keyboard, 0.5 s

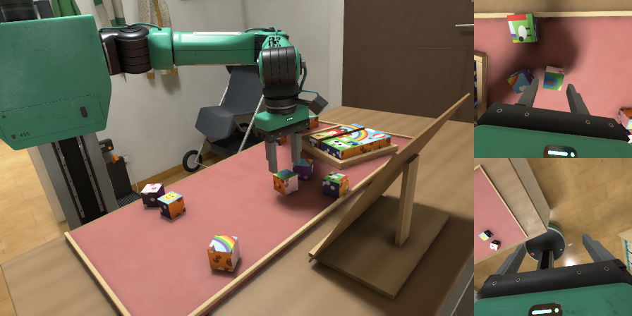R -501 55 373, 0 100 0, -89 0 -46, 110. L 72 309 642, 0 100 1, -85 1 -53, 54. Base. Camera 385, -4 41 91, 99 11 0

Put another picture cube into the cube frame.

L> f27 x19
